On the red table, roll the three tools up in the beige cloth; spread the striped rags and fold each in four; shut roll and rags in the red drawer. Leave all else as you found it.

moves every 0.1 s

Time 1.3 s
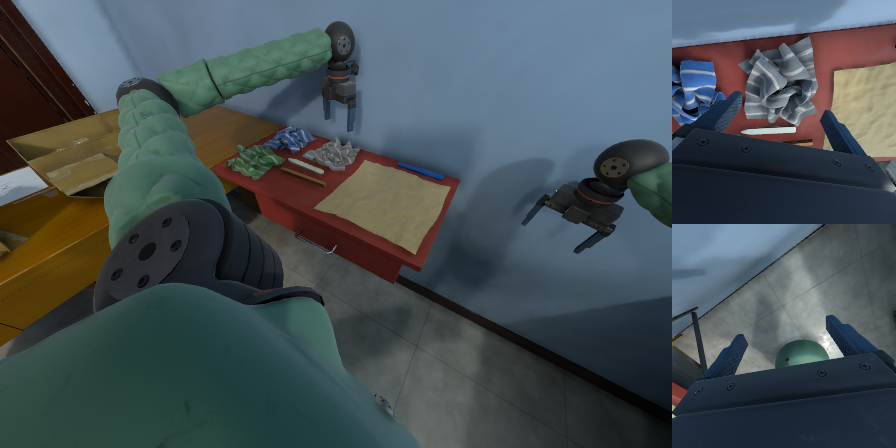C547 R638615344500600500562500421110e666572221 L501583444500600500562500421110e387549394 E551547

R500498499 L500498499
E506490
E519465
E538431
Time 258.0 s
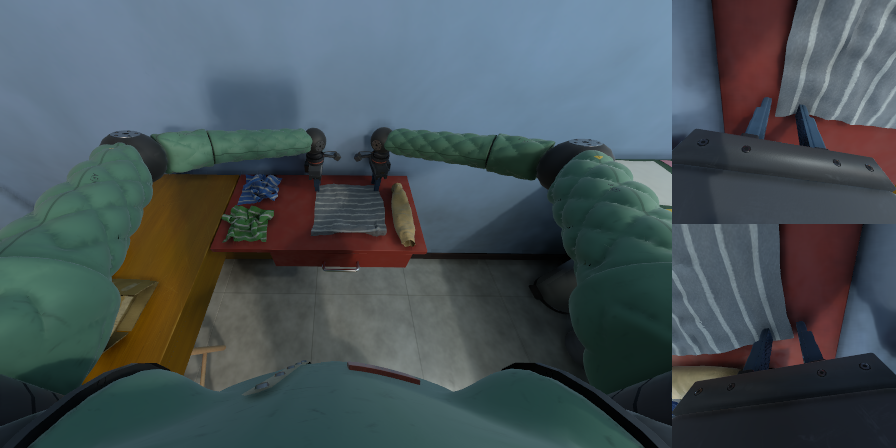C552 R541668433500600498489502599035e627576346 L480668433500600498495498400035e384576358 E500552

hold
hold
R499499499
R498501499 L499500499
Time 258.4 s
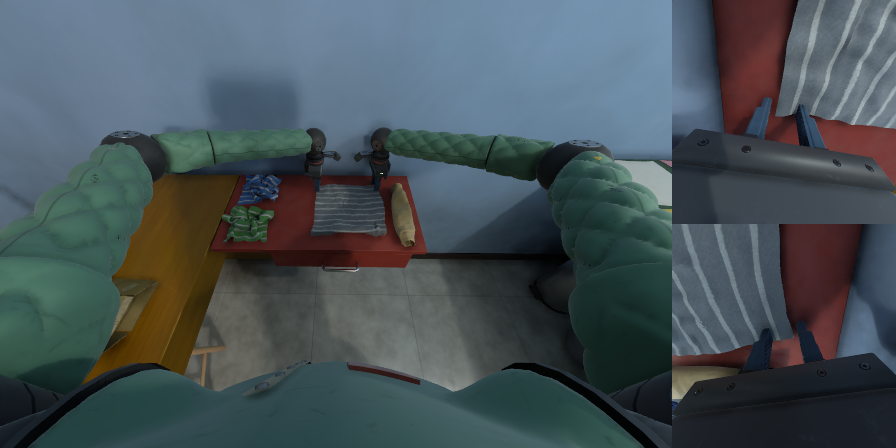C552 R541668433500600498489502599035e627577346 L479668434500600499495499400035e384576358 E500552

R498502500 L499502499
R498502500 L499503499
R499503499500500500494 L499503499500500500494
R499502497 L499502497
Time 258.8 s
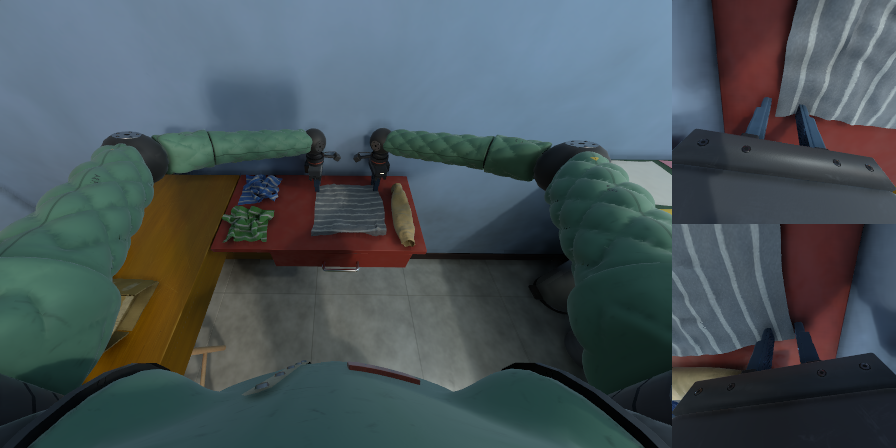C551 R541668433500600498488502599029e626577348 L479668434500600498495498400034e385576359 E500552

R500502496500500500494 L499502496500500500489
R500502496 L499502496
R500501496502500500496 L499502496502500500495
R500501495504500500500 L499502495504500500500
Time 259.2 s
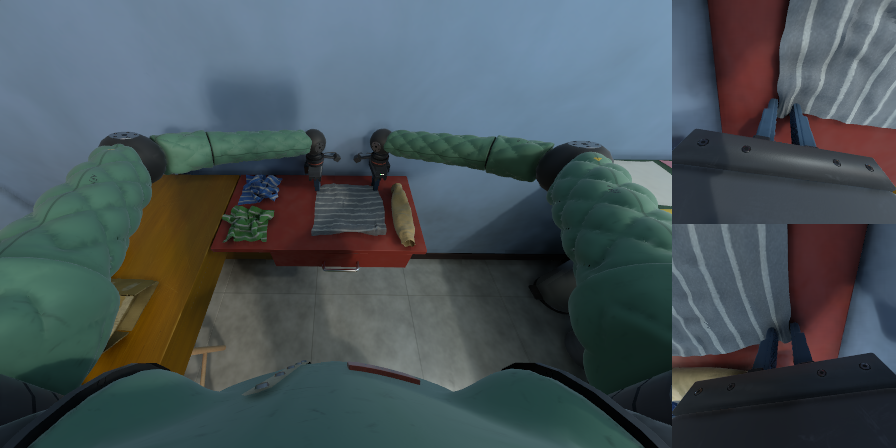C552 R541668432500600499488501599019e627577347 L479668433500600500495500400019e383576358 E500552

R500501495506500501496 L499501495506500500496
R501501495507500501500 L499501494507501500500
R501500496509500501500 L499501495509500500500
R501501497510500501500 L499501497510500500500
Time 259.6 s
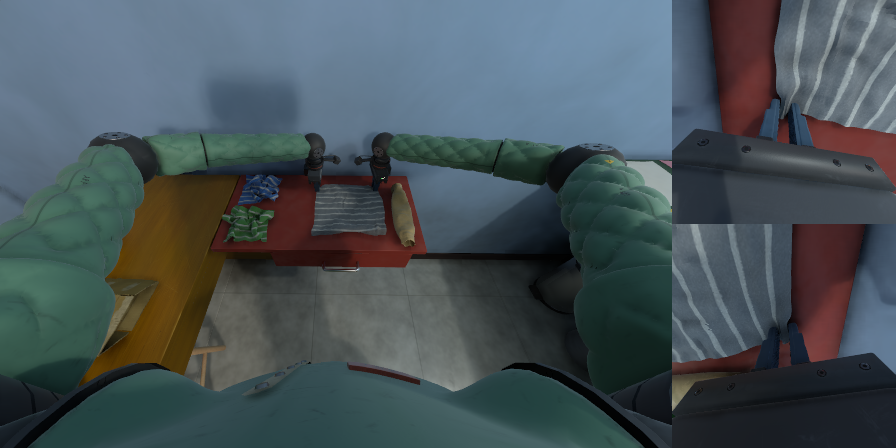C552 R541668431499599510488490599015e631577344 L479668432501599511495511401014e380576356 E500552

R500501497509500501500 L499502498509500500500
R501503496506500501500 L500503496506500500500
R501503494502500500493 L499503494503500500493
R501504495500500500493 L499504495501500500493
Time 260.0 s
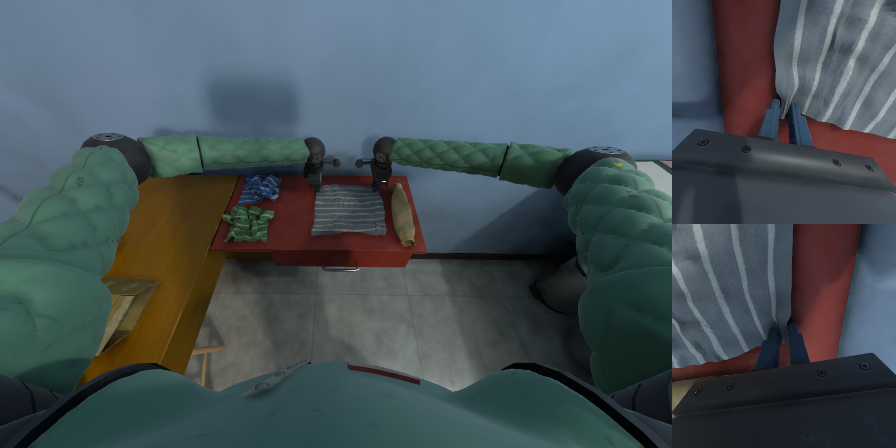C551 R541668430498599517488483598015e635577342 L479667431501598518494518402014e377575356 E500552

R500503497500500500493 L499504497500500500493
L499503498499500500494
R500502499500500500495 L499502499500500500495
hold
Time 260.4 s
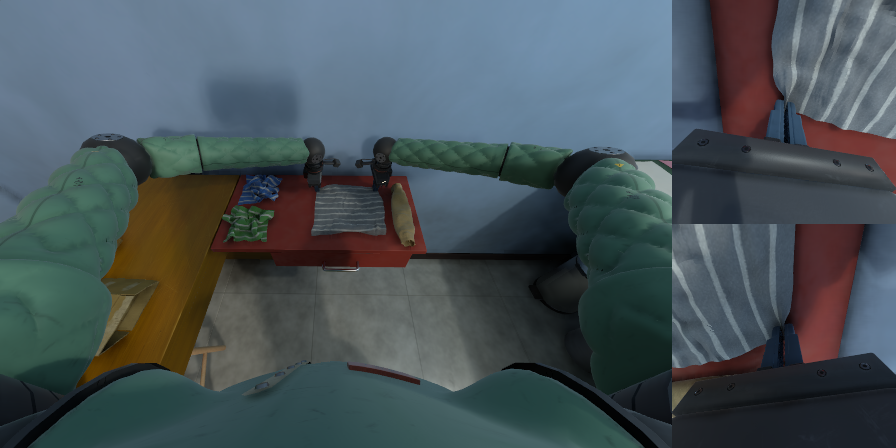C551 R541668430498599517488483598005e635577342 L479668430501598518495518402002e377576355 E500552

R500501499
hold
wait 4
R500496497500503501500 L499498498
R500491495500505502500 L499493496500499499500
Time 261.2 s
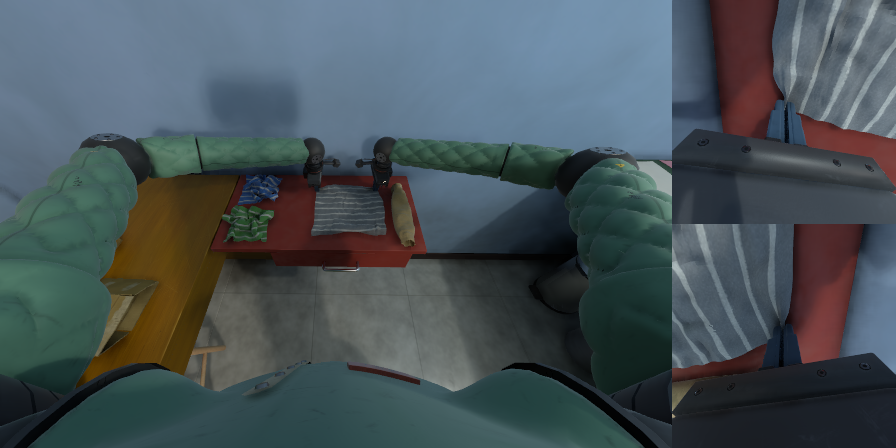C552 R541667429498599517491483598002e635577341 L479667430501598518495518402002e376575355 E500552

R500484492501508503500 L500485494499499497500
R500478490501510504500 L500478492500499496500
R500476488502507504500 L500476490501499495500
R500477487503503504500 L499478488503500496500
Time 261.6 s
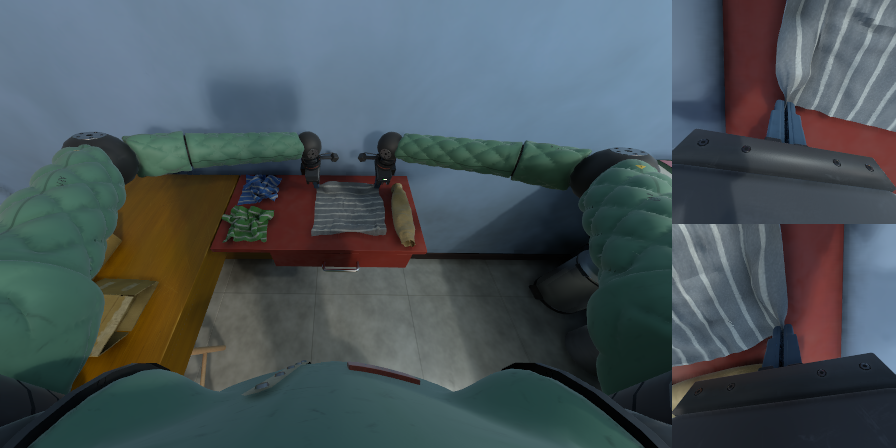C552 R541659425494598519502481598002e640575338 L479659427506598519497519402002e371573353 E500552

R499479487504500504500 L500480487504501496500
R498480486505500504500 L500481486505501496500
R499482485506500502500 L500483484505500497500e490495495
R499483483507500501500e509495493 L499483483506500499500e491493496
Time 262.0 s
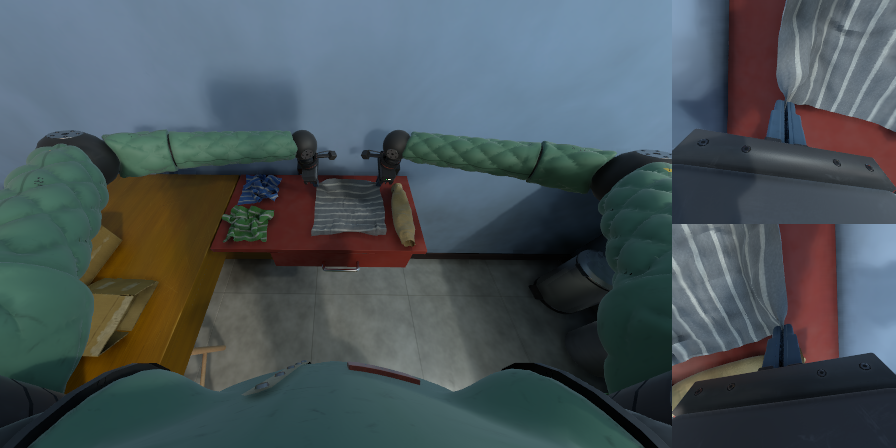C552 R541651419490596527503473596002e647573333 L479652421511596526498526403002e365570349 E500552

R500484482507500500500 L500484482507500500500
R499485480507500500500 L500485481508500500500
R500488479507500500500 L499488480508500500500
R499491479508500500500 L499490479508500500500
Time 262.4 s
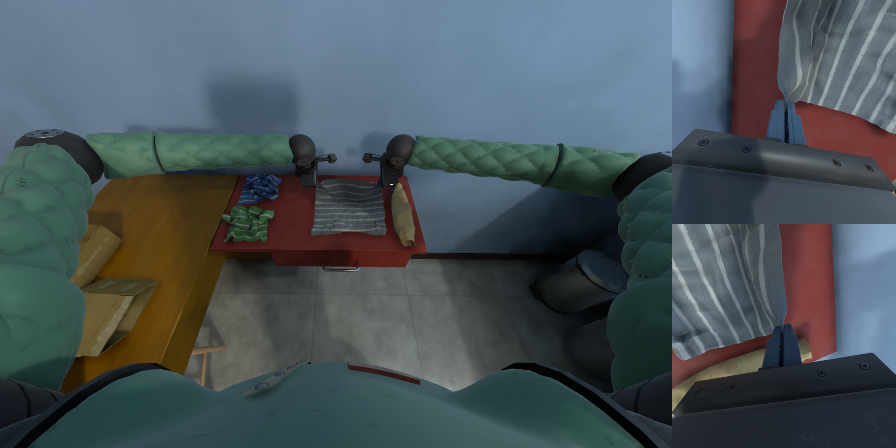C551 R541646412490592537503463593002e652571328 L479646413511593536497537407002e360568346 E500552

R500493479509500500500 L499493478509500500500
R499494478509500500500 L500495478509500500500
R500495478510500499500 L500495478509500500500
R499496477510500499500 L500496477509500500500
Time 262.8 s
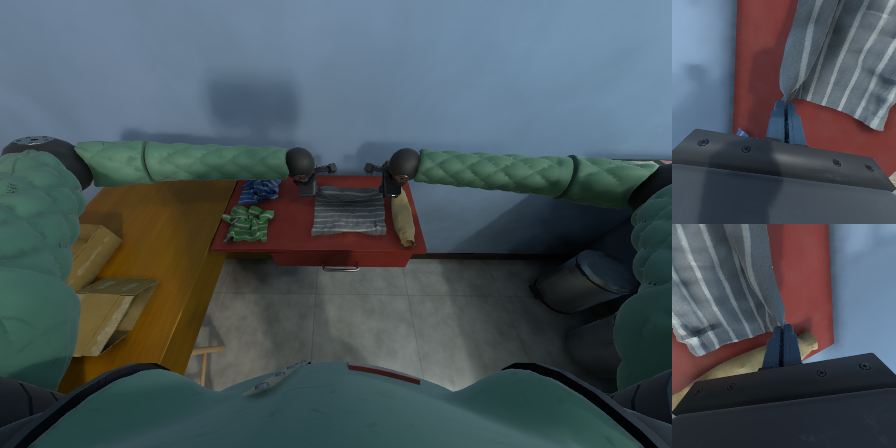C551 R541644403491587549502451587002e657573323 L479644405511587548497548412002e355570343 E500552

R499498478509500500500 L500498477509500499500
R500501478509500500500e506507491 L500501477509500499500e496509495
R500504478508500500500 L500504478509500500500
R499506479508500500500 L500506480508500500500
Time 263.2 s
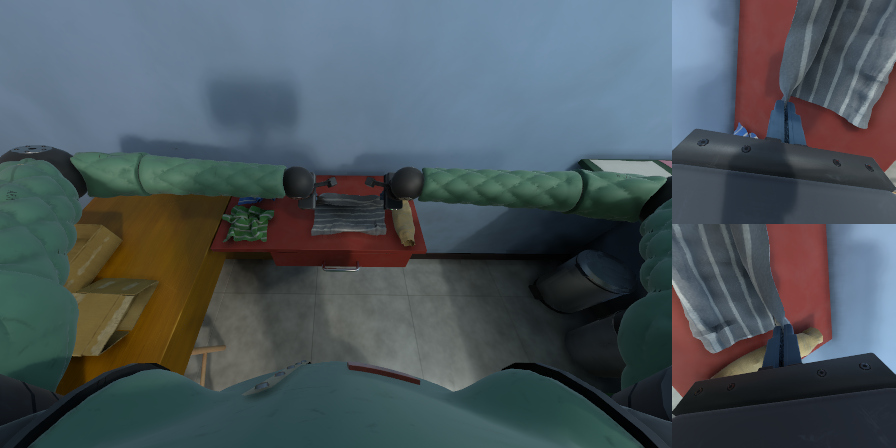C551 R541645394491580559502441581002e661575318 L479645396512580558498559419002e352573341 E500552

R500509480508500500500 L499509480508500500500
R500510481508500500500 L499510481508500500500
R499511481508500500500 L500511480508500500500
R499512481508500500500 L500512481508500500500
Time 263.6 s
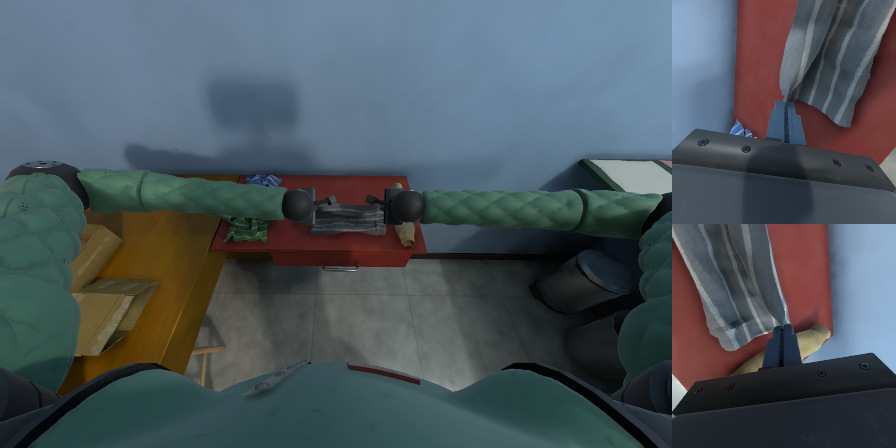C551 R541650387491573568502432573002e663581314 L479650388512573567498568426002e351580338 E500552

R500513482507500499500 L500513482507500500500
R500514483507500499500 L499514483507500500500e502516496
R500515484507500500500 L500514484507500500500
R500516484507500500500e498514495 L500515484507500500500
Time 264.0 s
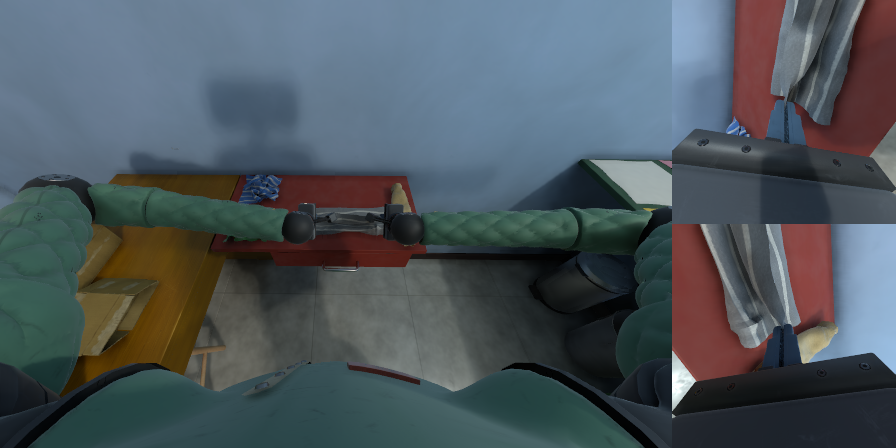C551 R541657380492566575502425566002e663588310 L479656382512566574498574433002e351587336 E500552

R500516484506500500500 L500517485506500500500
R499515486505500500500 L500516486505500500500
R500514488503500500500 L500514488
R500510491502500500500 L500510491502500500500
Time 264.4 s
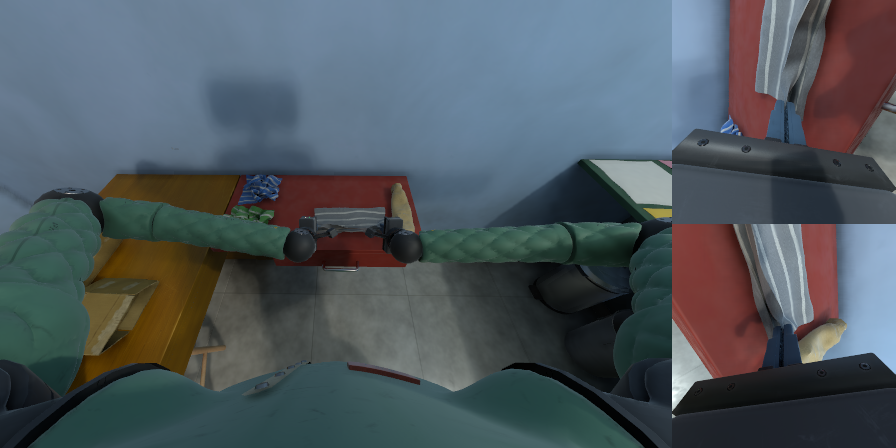C551 R541663375492562578502421562002e663593307 L479663377512562577498578438002e352594334 E500552

L499504495
L499501498
hold
hold
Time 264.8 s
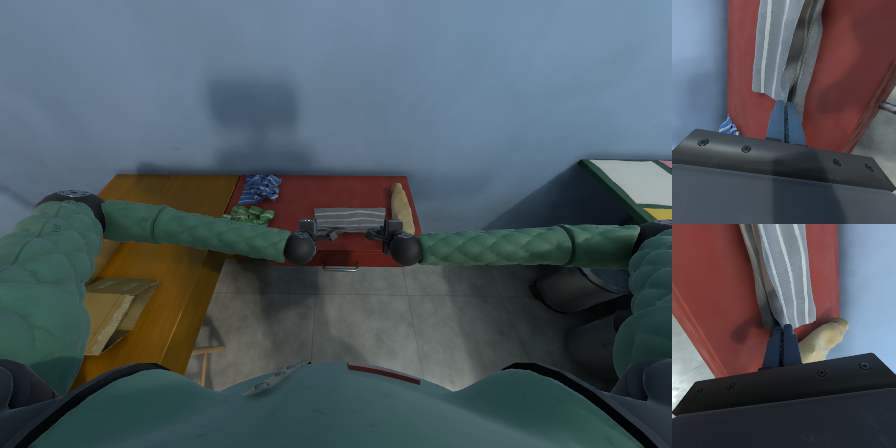C551 R541664375492561579502421562002e663594307 L479664376512562578498578438002e352595333 E500552

hold
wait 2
R499500498 L499500497
R499502496 L499501496
L500501497
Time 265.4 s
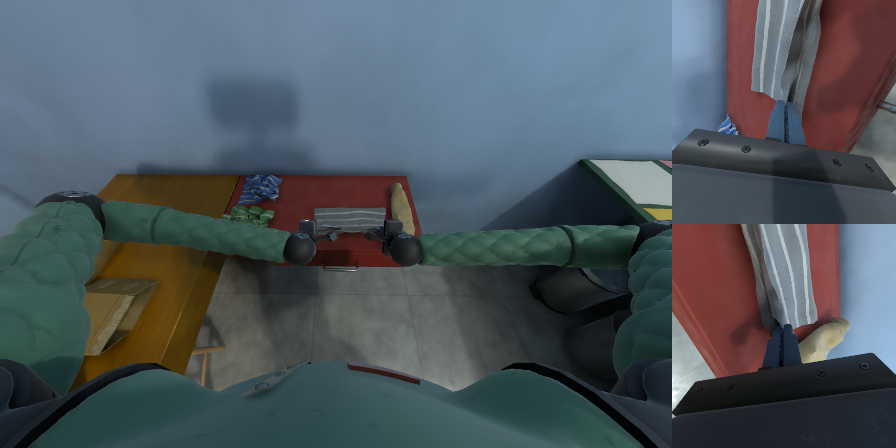C551 R541664374492561579502421562002e663595306 L479664376512562578498579438002e352596333 E500552

hold
hold
L499499499
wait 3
R500499499500500500513 L500499499500500500513
hold
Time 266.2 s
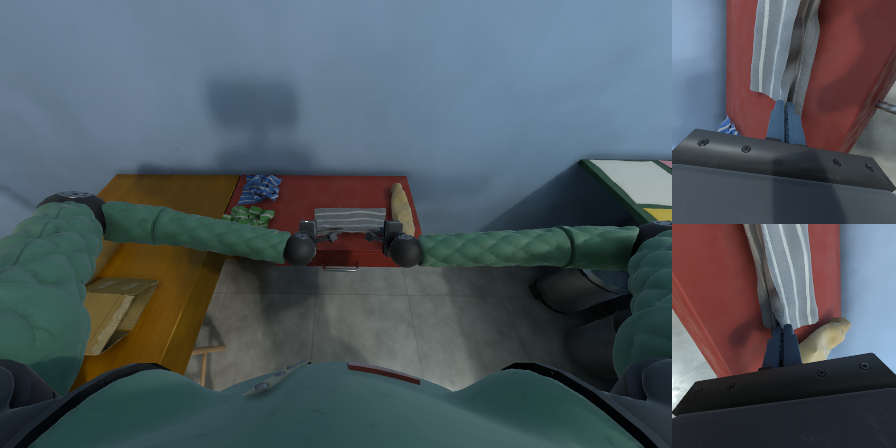C551 R541665374492561579502421562002e663595306 L479665375512562578498578438002e352596333 E500552

hold
hold
L499500499
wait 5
R500498495 L498499495
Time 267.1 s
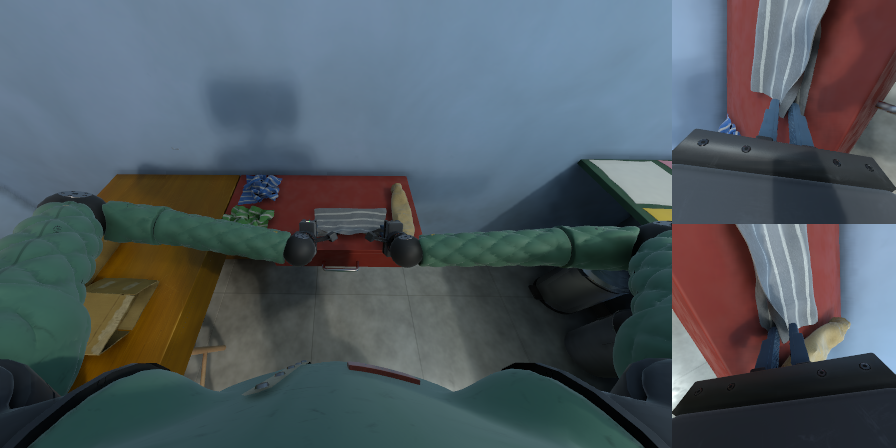C551 R541665374492561579502421561015e663595306 L479664376512562578498579438015e352596333 E500552

R500497491 L498498491e499499500
R501495486 L498495486e498499499
R501492484 L498492483e497498499
R501489484 L497489483
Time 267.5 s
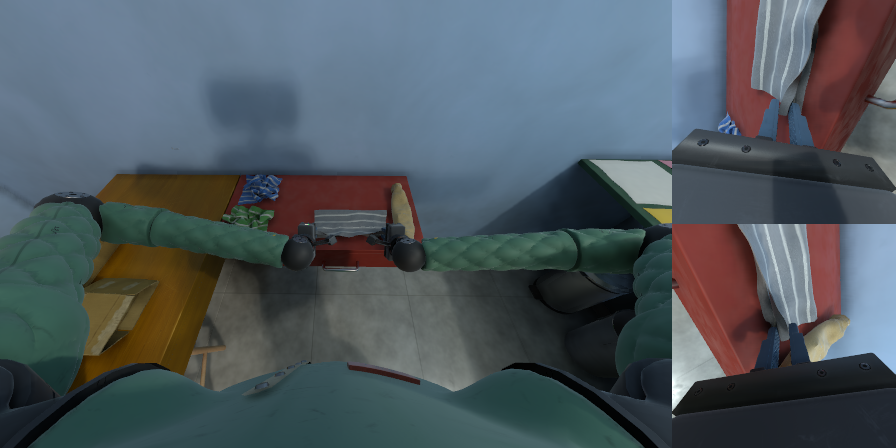C551 R541663369492561579502421562015e665594304 L478663371512562578498578438015e351596332 E500552

R500486486500500500503 L497486486501500500503
R500483490 L499483491
R500481494500500499506 L500481495500500500506
R500480497e501490504 L500480497
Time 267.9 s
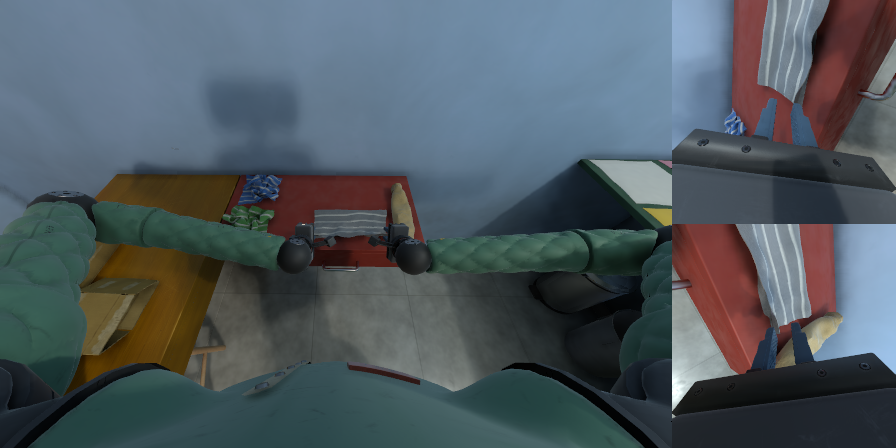C551 R542657365492561578502421562021e666593303 L478657367512561578498579438021e350594332 E500552

R499480498501500500500e501490504 L499481498
R499483499 L499484498
R499488498 L499488499
R499493499 L499492499
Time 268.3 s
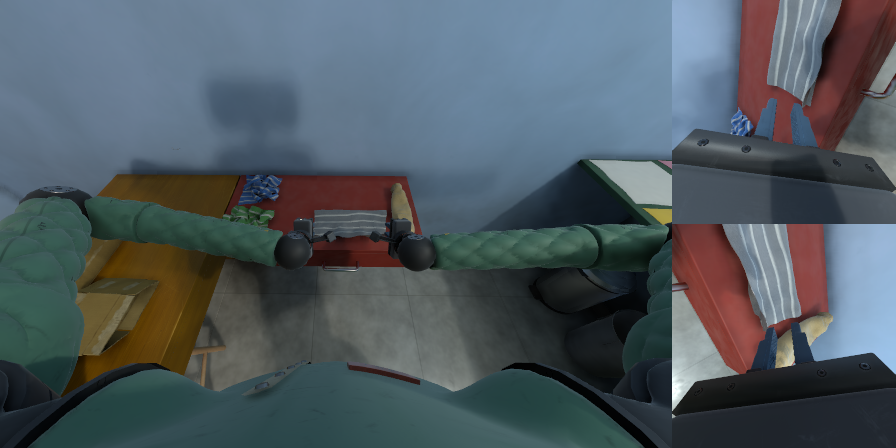C551 R542650365492561579502421561021e667590303 L478651366512562578498579438021e349591332 E500552

hold
L500499499
hold
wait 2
R499499502498500500500 L500499502498500500500
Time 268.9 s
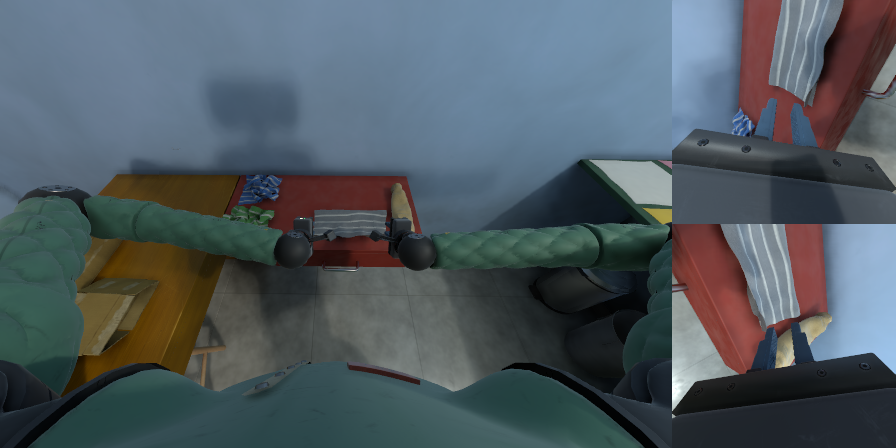C551 R541650365492561579502421561021e667589303 L478650366512562578498579438021e349591332 E500552

R498499505495500500500 L501500506496500500500e502493505
R497500510493501499500 L502501510493499500500e504490508
R496502513491501499500 L503503513491499500500
R496503515489501499500 L503503515489499501500
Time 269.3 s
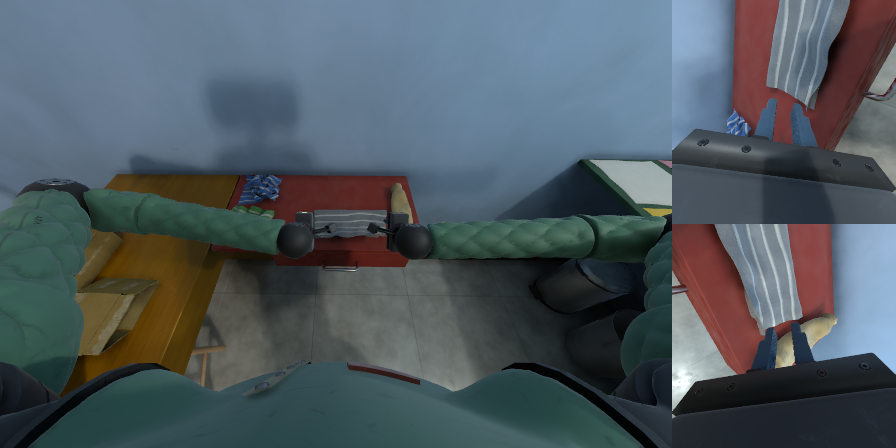C551 R541651369493568573502427568021e665587307 L479651371511568572498573431021e350588335 E500552

R497504514489501499500 L502504514489499501500
R497505513490501499500 L502505513489499501500
R498506513490501499500 L501506513490499501500
R498507512490501499500 L501507512491500501500
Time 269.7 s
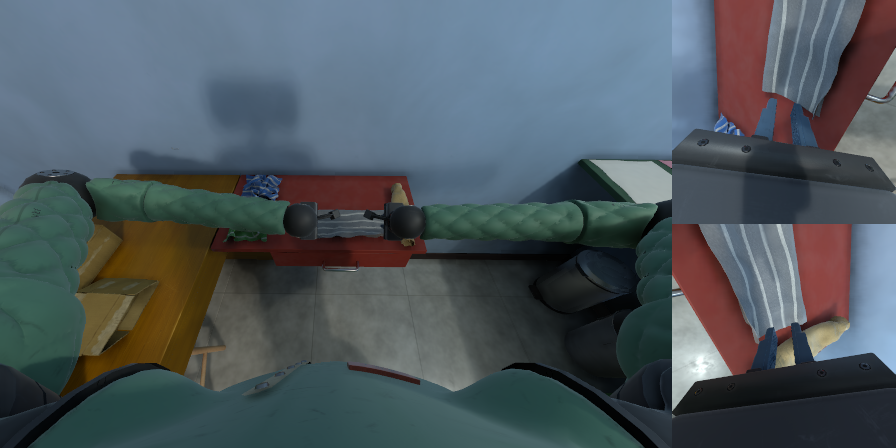C551 R540653375495579562502438579021e662585312 L480653376509579561498561421021e352585338 E500552

R498509511490501499500e490495515 L501510511490499501500
R498512508490501499500e489496515 L500513507490499502500
R498515504490500499500 L501514504490499502500
R498517501491500498500 L501516501491499502500e508501507
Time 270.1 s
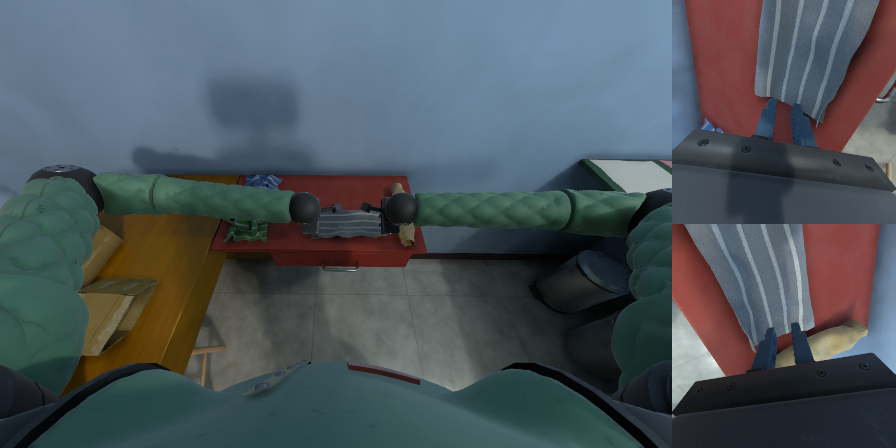C551 R539659379496587550503451587021e659583317 L481659380506587549497549413021e355584340 E500552

R499516499492501498500 L500516498492499501500e507502505
R499512492494501499500 L499513492494500501500
R500507486496500500500 L499507486496500500500
R499502482497500500500 L500502482497500500500
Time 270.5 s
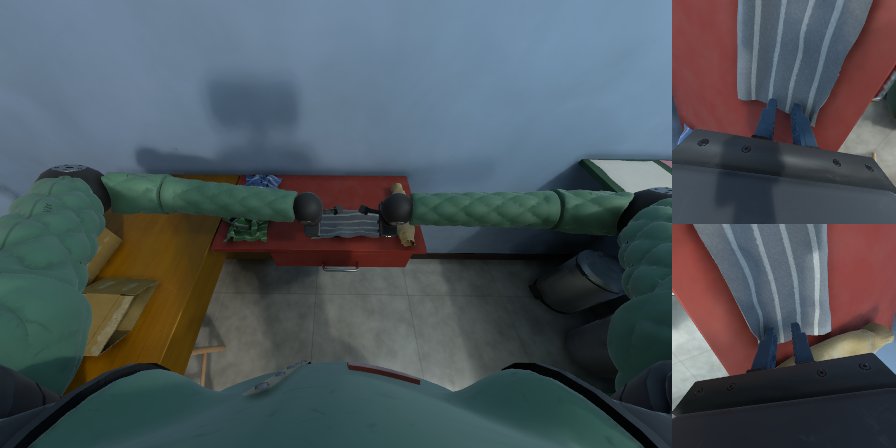C551 R539665376498591541502459591021e658585318 L481665377504591541497541409021e357585341 E500552

R499500481 L499500481498500500500
R499499481497500500500 L499499481497500500500
R500498481496500500500 L499498482497500500500
R499492485496500500500 L499492485497500500500
